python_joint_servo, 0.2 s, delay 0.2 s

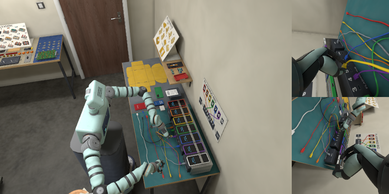R joints 53 81 -48 110 99 -44 -38, 531 -267 224, 56 -11 -82, 20 98 0, 11, tips 15 23 91, 14 56 92, 6 37 63. L joints 67 42 -72 97 48 -58 26, 570 68 108, 49 26 -83, -45 89 1, 3, tips 9 -28 104, 18 -49 106, 5 -38 53. Torso joints 281. Base. Camera 523 -867 1635, -9 66 -75, 99 10 -3
right.servo_j([0.920, 1.407, -0.844, 1.924, 1.727, -0.769, -0.662])
right.gripper.move(0.011)
right.move_thumb(0.015, 0.023, 0.091)
right.move_index(0.014, 0.056, 0.092)
right.move_middle(0.006, 0.037, 0.063)
left.servo_j([1.170, 0.735, -1.262, 1.687, 0.829, -1.004, 0.456])
left.gripper.move(0.003)
left.move_thumb(0.009, -0.028, 0.104)
left.move_index(0.018, -0.049, 0.106)
left.move_middle(0.005, -0.038, 0.053)
torso.move(0.281)
base.move(0.000, 0.000, 0.000)

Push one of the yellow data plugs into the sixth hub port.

right.servo_j([0.919, 1.408, -0.843, 1.925, 1.728, -0.768, -0.664])
right.gripper.move(0.010)
right.move_thumb(0.014, 0.023, 0.091)
right.move_index(0.014, 0.055, 0.091)
left.servo_j([1.188, 0.605, -1.340, 1.402, 0.810, -0.688, 0.162])
left.gripper.move(0.000)
left.move_thumb(0.017, -0.047, 0.097)
left.move_index(0.016, -0.031, 0.097)
left.move_middle(0.005, -0.037, 0.053)
